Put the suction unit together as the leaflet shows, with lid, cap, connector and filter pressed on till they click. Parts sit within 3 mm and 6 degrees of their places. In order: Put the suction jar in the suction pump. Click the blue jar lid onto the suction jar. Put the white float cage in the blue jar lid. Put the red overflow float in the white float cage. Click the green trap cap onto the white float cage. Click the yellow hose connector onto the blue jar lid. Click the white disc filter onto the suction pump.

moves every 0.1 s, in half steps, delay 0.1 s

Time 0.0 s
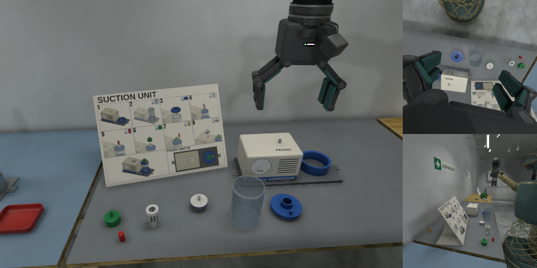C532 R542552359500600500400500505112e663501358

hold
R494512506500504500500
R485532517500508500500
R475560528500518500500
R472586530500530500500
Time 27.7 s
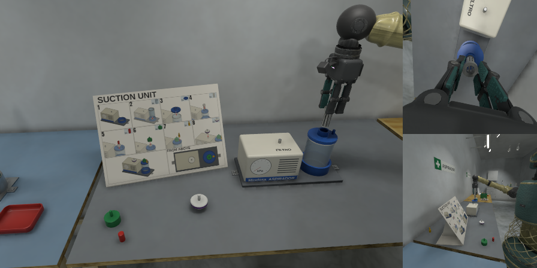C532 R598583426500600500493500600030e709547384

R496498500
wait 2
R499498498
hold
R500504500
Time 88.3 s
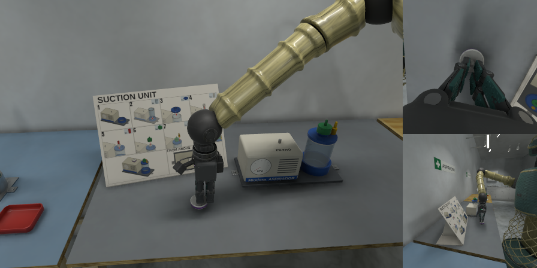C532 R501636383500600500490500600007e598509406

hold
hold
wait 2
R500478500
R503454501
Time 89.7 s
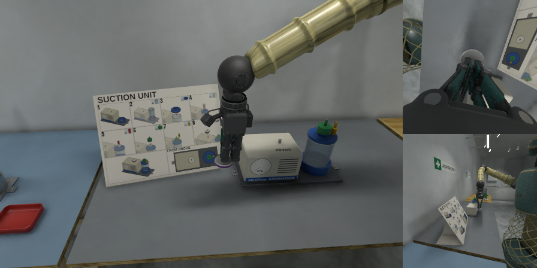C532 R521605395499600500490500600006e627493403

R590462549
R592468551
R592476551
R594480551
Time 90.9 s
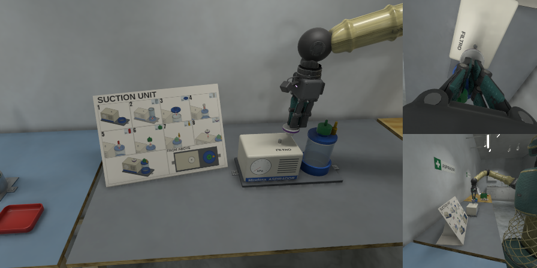C532 R574597424499600500491500600006e684500392

hold
R499500498
R497500499
R483500499
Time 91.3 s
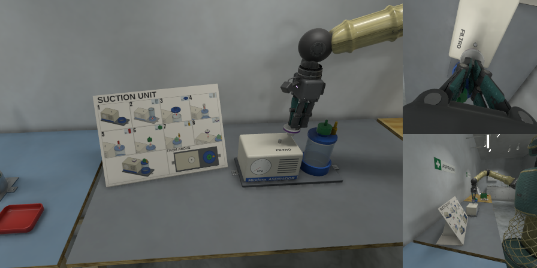C532 R575597425500600500491500600006e684500392

R467500497
R462506496
R465512496
R480518498e483510513
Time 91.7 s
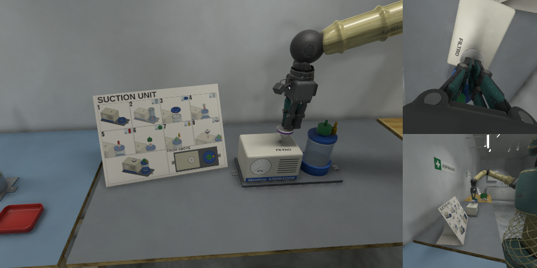C532 R568598424500600500490500600006e679499394

R494522499
R502526499
R500526500
R499528498
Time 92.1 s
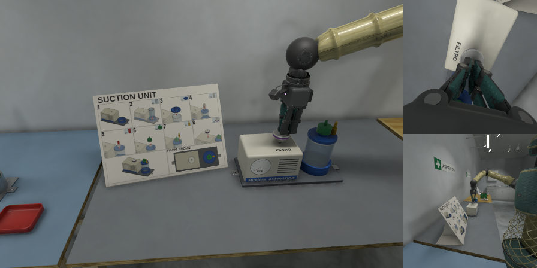C532 R567603424500600500491500600006e676501396

R499530498
R500534500
R500544500
R500546500
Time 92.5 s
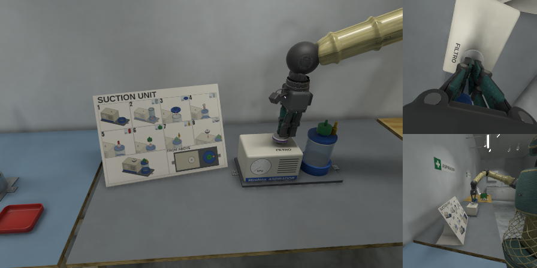C532 R567605424498600501490499600007e676503397

R502542499
R502530499
R500516500
R500504500
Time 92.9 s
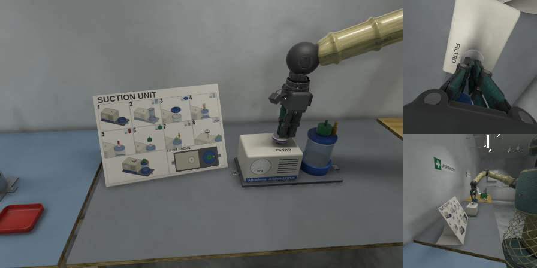C532 R567605424498600501490499600007e676503397

R500494500
R500492500
hold
hold
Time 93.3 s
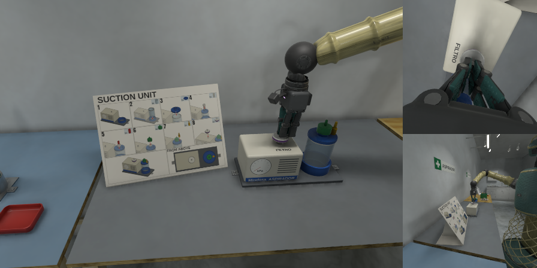C532 R567605424500600500490500600007e676502397

R500492500500500500517
hold
hold
hold
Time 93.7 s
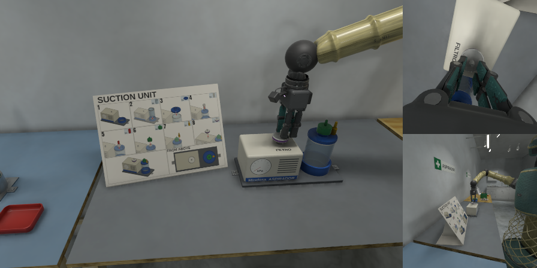C532 R567604424500600500490500600024e676502397

R499492498
R499474498
R499456498
R500444496
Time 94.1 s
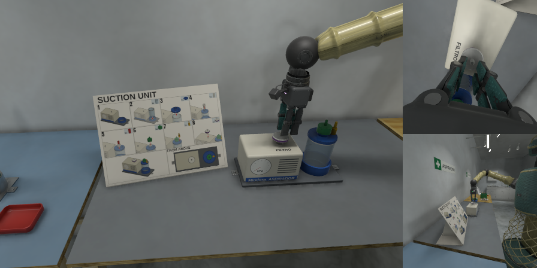C532 R567602424500600500490500600024e676501396

R501436483500500500540
R501432461500500500540
R503442448500502500540
R502466451500500500540
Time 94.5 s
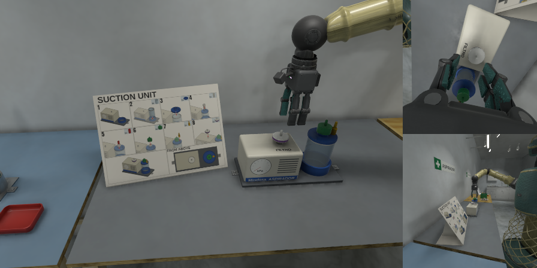C532 R567589420500600500490500600052e680496392

R503486467499500498540
R500496486499500498530
hold
hold
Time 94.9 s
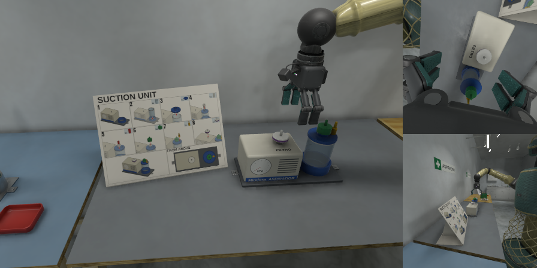C532 R568584413500600500491500600111e682493389

hold
hold
hold
hold
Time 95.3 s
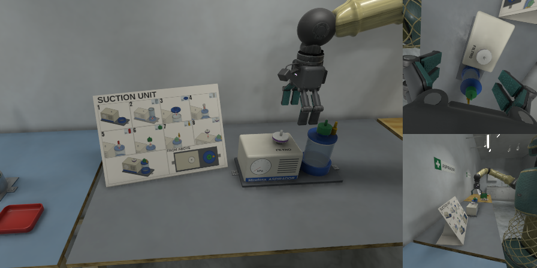C532 R568584413500600500491500600111e682493389

hold
hold
hold
hold
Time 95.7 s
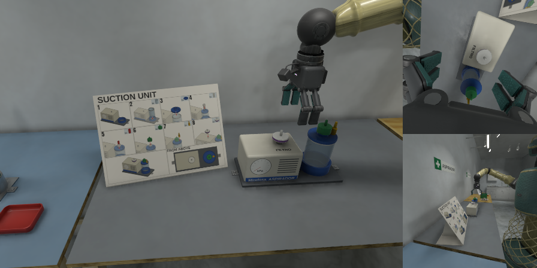C532 R568584413500600500491500600111e682493389

done
